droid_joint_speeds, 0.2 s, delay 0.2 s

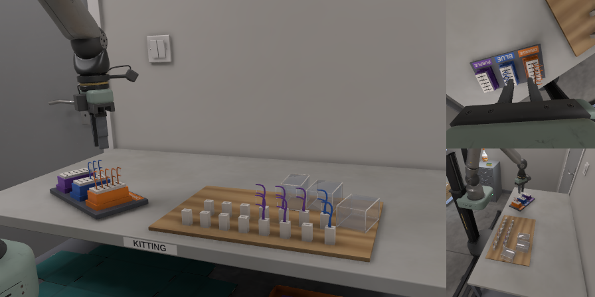R joints 7 13 14 119 -5 49 44, 452 36 147, 0 -1 -100, -56 -83 1, 29. Torso joints 521. Base. Camera -343 -639 359, 88 41 -23, 41 -91 -5

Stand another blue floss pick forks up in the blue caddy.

[0.26, 0.06, -0.42, -0.10, 0.14, 0.03, 0.69, 0.74, 0.000, 0.000, 0.000, 0.00]
